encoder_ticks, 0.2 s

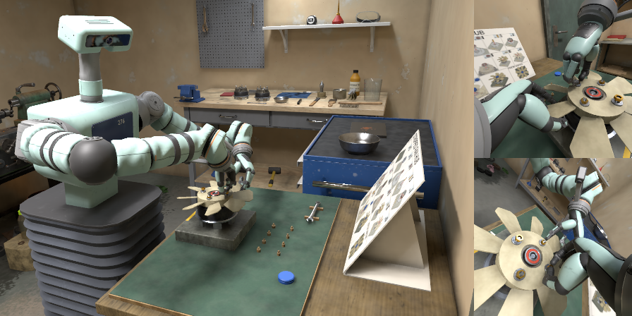R joints 91 48 -78 99 120 -57 -6, 468 1 138, 0 -1 -100, 7 100 -1, 0, tips 15 30 90, 15 48 92, 5 37 57. L joints 38 42 -23 114 92 -78 62, 463 75 120, -26 -59 -76, -92 40 0, 20, tips 13 -17 105, 12 -62 106, 5 -36 62. Torso joints 246. Base. Camera 885 -912 583, -37 87 -32, 93 37 -4
3088,2592,1164,3178,3414,1394,1985,0,15,30,90,15,48,92,5,37,57,2482,2523,1790,3350,3094,1160,2758,20,13,-17,105,12,-62,106,5,-36,62,246,0,0,2048

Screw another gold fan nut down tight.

3163,2624,1066,3281,3145,1492,2423,0,15,35,88,17,41,89,5,37,56,2483,2523,1789,3349,3095,1159,2758,17,13,-17,105,12,-59,106,5,-37,61,246,0,0,2048
